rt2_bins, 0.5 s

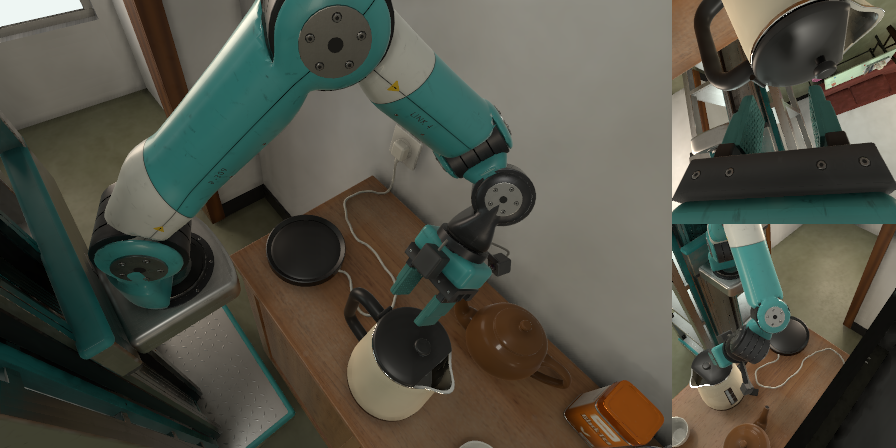R 485 -373 255, -57 -7 -82, -18 -96 21, 48. Camera 237 -445 737, 40 41 -82, 78 -62 7

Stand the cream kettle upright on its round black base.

0 154 183 77 110 180 100 72
